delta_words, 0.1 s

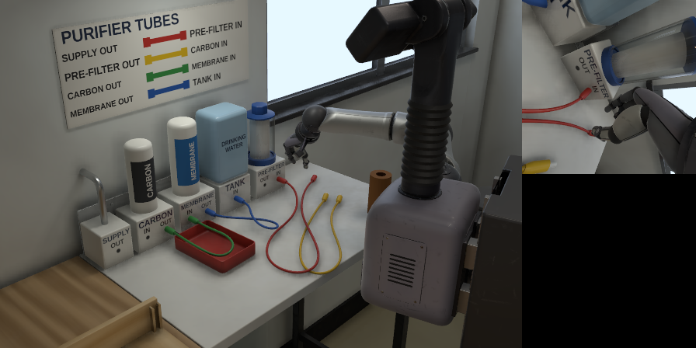R 101 671 1524, 25 93 26, -70 -1 71, 19, tips 13 17 105, 12 62 106, 5 36 62, -8 34 55. Base. Camera 767, 0 42 91, 100 1 0

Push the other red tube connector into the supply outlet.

R right 22 down 9 away 24 tipaway 8 ccw 16 tipright 7 open 1t499500500i500500500m500500500r500500499 B500500500
